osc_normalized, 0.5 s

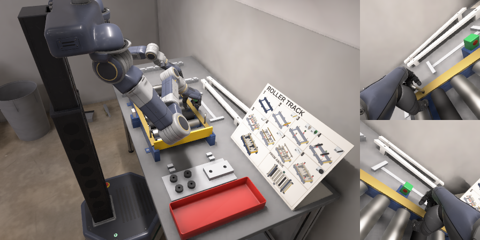R 444 -26 79, 2 1 -100, 100 -2 2, 26, tips 15 19 124, 15 76 125, 7 43 74, -10 40 66, -22 39 59. L 449 230 83, 3 0 -100, -100 2 -3, 25, tips 15 -20 124, 15 -75 125, 6 -44 76, -10 -40 65, -21 -39 59. Base. Camera 15 -963 794, 28 74 -61, 93 -37 -1

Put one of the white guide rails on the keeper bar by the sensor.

[0.326, -0.225, 0.129, 0.000, 0.000, 0.000, 0.63, 0.000, 0.019, -0.003, 0.006, -0.016, -0.003, 0.000, 0.002, 0.001, 0.001, 0.001, 0.002, 0.001, -0.001, 0.003, 0.241, -0.034, 0.565, 0.001, 0.012, 0.000, 0.53, -0.001, 0.020, -0.001, 0.002, 0.001, -0.001, 0.000, 0.000, -0.005, 0.000, -0.002, 0.003, -0.002, -0.001, 0.003, 0.000, 0.000, 0.000]
